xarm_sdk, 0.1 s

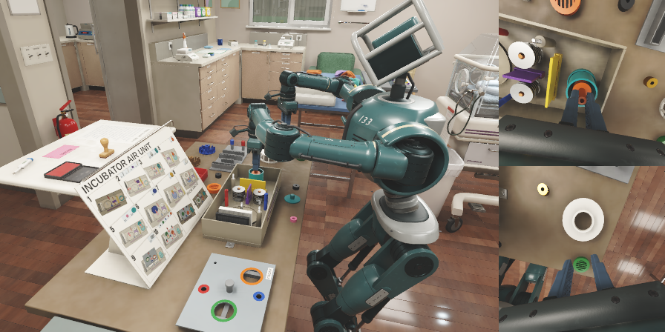R 331 -388 156, 0 1 -100, 34 -94 -1, 31. L 438 -110 95, 0 0 -100, -15 -99 0, 12. Base. Camera 377 952 630, 7 -89 -45, -100 -9 2
right.set_servo_cartesian([330.6, -387.7, 156.4, -179.6, 0.0, 20.1])
right.set_gripper_position(239)
left.set_servo_cartesian([438.1, -109.5, 95.0, 179.9, 0.1, -8.4])
left.set_gripper_position(96)
base.move(0.0, 0.0, 0.0)

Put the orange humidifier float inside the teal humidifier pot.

left.set_servo_cartesian([438.0, -109.4, 72.3, 179.9, 0.2, -8.4])
left.set_gripper_position(68)
base.move(-0.1, 0.0, 0.0)
